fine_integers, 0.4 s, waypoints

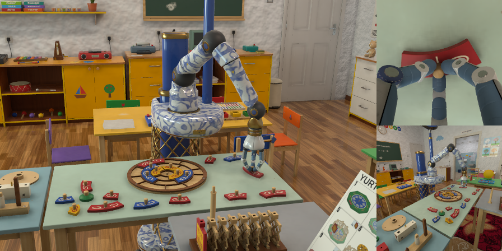R 444 213 774, 0 0 -100, 91 -42 0, 8, tips 0 -13 146, 10 6 146, -10 6 146. Base. Camera 1965 -417 1480, -93 21 -31, 22 98 1
44430,21258,77405,-26503,-16859,13,808,0,-1302,14588,975,563,14599,-1030,585,14632,0,0,0

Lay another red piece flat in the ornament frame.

44461,21244,78392,-26501,-16866,17,0,0,-119,13974,-619,-301,13577,550,-346,13642,-14,-3,-1
